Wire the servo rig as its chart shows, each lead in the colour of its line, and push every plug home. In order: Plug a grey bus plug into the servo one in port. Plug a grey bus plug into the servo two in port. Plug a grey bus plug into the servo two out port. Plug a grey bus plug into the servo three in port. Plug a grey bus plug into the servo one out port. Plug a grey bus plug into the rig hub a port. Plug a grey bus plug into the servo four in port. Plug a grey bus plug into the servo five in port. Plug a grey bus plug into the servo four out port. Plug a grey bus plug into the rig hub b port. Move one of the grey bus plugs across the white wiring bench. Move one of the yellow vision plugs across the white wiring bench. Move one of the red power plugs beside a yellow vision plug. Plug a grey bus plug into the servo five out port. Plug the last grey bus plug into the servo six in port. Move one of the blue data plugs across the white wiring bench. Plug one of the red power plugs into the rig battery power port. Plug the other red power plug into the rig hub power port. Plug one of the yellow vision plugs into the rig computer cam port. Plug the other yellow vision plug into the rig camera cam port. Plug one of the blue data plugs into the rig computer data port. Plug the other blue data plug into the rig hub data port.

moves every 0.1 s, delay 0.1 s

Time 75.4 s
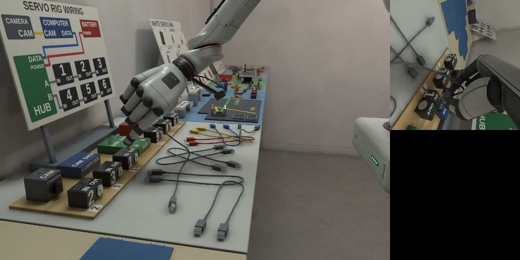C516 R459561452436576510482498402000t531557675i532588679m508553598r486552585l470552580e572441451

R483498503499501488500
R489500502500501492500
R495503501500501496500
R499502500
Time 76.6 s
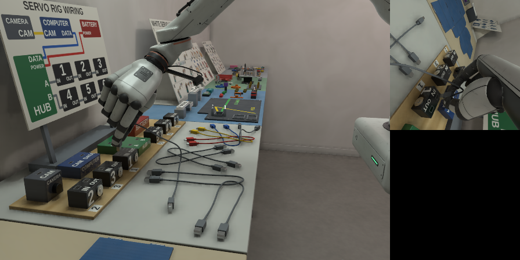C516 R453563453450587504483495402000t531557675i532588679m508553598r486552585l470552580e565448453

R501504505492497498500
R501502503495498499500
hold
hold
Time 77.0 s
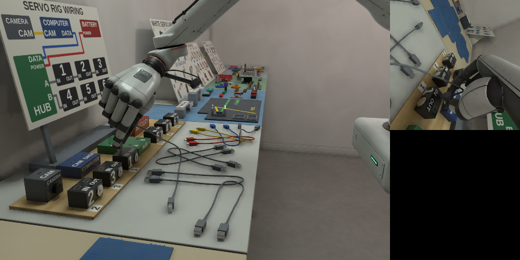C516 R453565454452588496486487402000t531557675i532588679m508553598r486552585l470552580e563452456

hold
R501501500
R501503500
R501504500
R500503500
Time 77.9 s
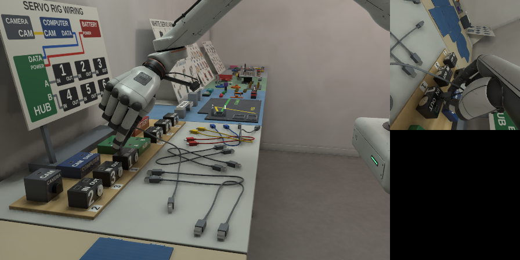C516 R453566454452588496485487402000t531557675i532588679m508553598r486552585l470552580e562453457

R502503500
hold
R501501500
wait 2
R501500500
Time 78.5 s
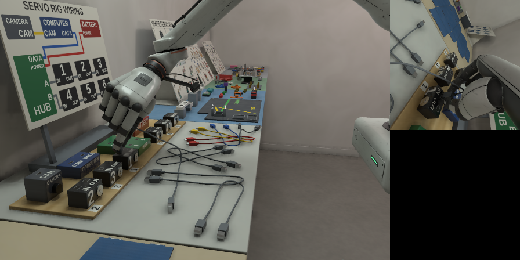C516 R453567454452588496485487402000t531557675i532588679m508553598r486552585l470552580e562453457

R501499500
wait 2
Rt504493500i498505500
Rt506490500
Rt508489500i497505500
Rt502493501i498505500
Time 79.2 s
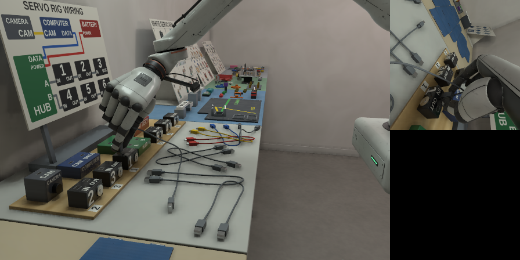C516 R453567454452588496485487402003t537548675i529592679m508553598r486552585l470552580e562453457

Rt496499502i500500499
Rt493501502i501498499
Rt494501501
hold
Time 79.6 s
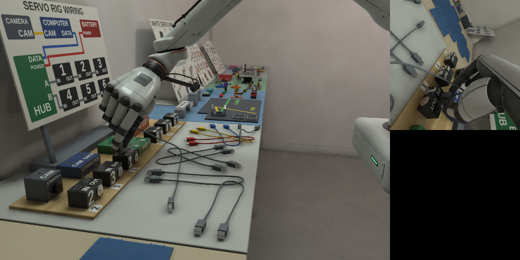C516 R453567454452588496485488402004t532547677i529592678m508553598r486552585l470552580e562453457

Rt498499500
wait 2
R501493498503501500500
R501488496505502500500
R502487495506503501500
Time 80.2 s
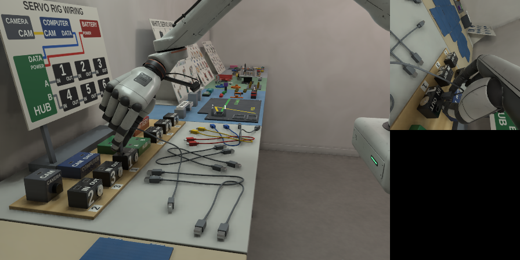C516 R453565454452588499484490402005t530546677i529592678m508553598r486552585l470552580e564450455

R503492496505503500500
R502495498503501500500
hold
hold
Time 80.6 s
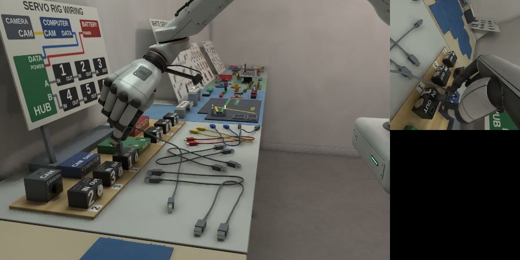C516 R453562453452587505481496402005t530546677i529592678m508553598r486552585l470552580e566447452

hold
Ri500494500
hold
hold
hold
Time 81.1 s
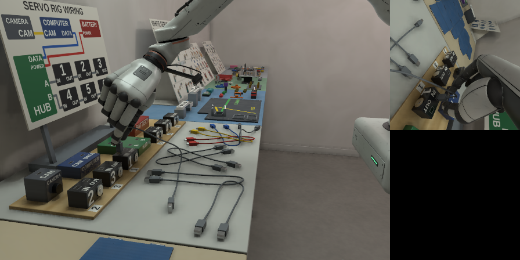C516 R453562453452587505482496402003t530546677i529587678m508553598r486552585l470552580e566447452

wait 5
R500498500
R500498501
R500498501
hold
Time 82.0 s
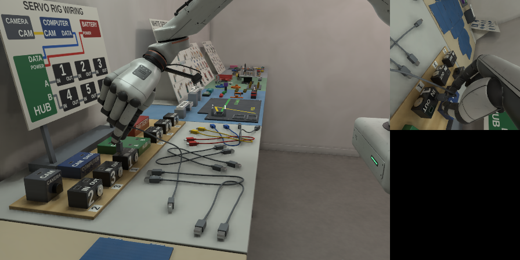C516 R453562453452587505482496402002t530546677i529586678m508553598r486552585l470552580e566447452

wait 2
Rt500514498i500489496
hold
Rt501514498i500489496
Rt501509498i500489495
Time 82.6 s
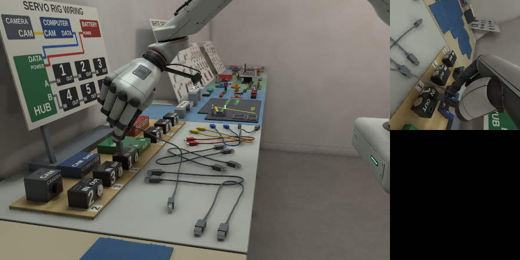C516 R453562453452587505482496402000t530556676i530578675m508553598r486552585l470552580e566447452

Rt501514497
Rt501516496
Rt502518495
Rt503521492
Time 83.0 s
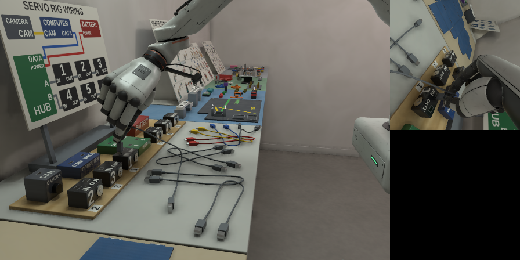C516 R453562453452587505482496402000t530560676i531579675m508553598r486552585l470552580e566447452

Rt503521491
Rt503518491
hold
hold
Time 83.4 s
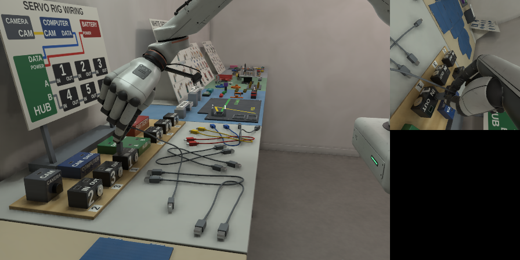C516 R453562453452587505482496402000t531561675i531580675m508553598r486552585l470552580e566447452

hold
Rt499502499
R501502500t499503499
R501504500t500504499
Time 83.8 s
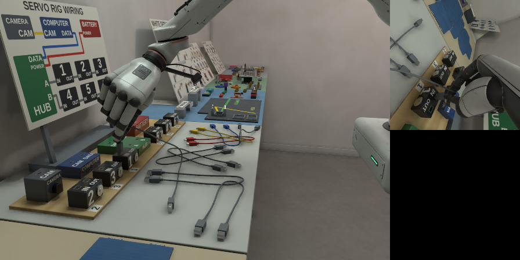C516 R453562453452587505482496402000t530560675i531578675m508553598r486552585l470552580e566447452

R501505500t501508498
R501507500t502511497
R502508500t502515496
R502509501
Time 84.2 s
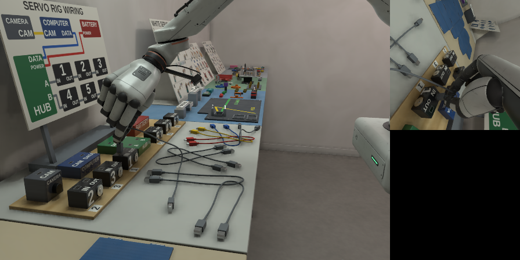C516 R453563453451587505482496402000t530559676i530577675m508553598r486552585l470552580e565448453

R502508501
R502510500
Rt502504497
Rt502504496
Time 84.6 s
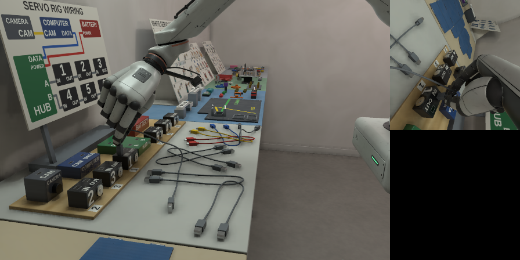C516 R452564453451587505482495402000t529561676i530578675m508553598r486552585l470552580e565448453

Rt502503496
Rt502509494
Rt503514494
hold
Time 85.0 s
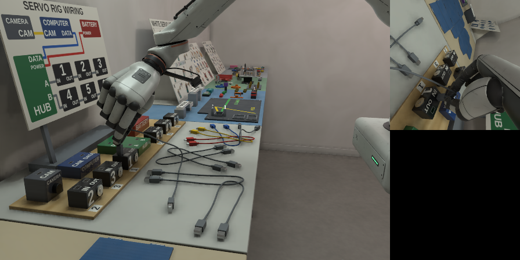C516 R452564453451587505482495402000t529558674i530576673m508553598r486552585l470552580e564449453

hold
R503505501
R502502500
R502502500
R502502501501500500500
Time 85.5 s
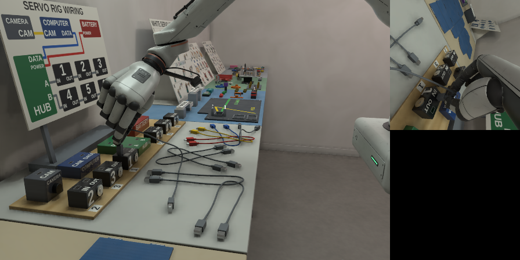C516 R452564453451587505482496402000t529558674i530576674m508553598r486552585l470552580e565449453

Rt507513495
Rt509512495
Rt508492500i500505500
R503502500t509490499i499505500
Rt508490499i498505500
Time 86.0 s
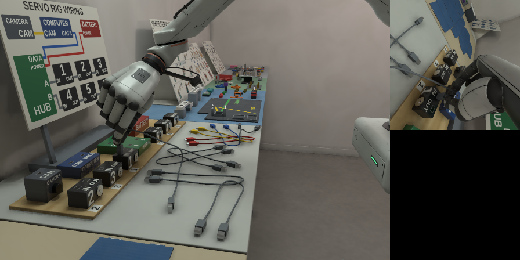C516 R452564453451587506481496402000t537553673i530578673m508553598r486552585l470552580e565448452

Rt499495500i499505500
Rt495501501i500505500
Rt493503502i501508502
Rt494500503i501502502
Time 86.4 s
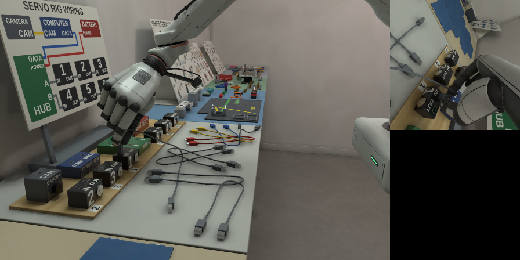C516 R453565453452587506482496402000t534550674i529586674m508553598r486552585l470552580e565448452

Rt496497502i501496500
Ri500495500
Rt499497501i500497501
Rt499498501i500499501
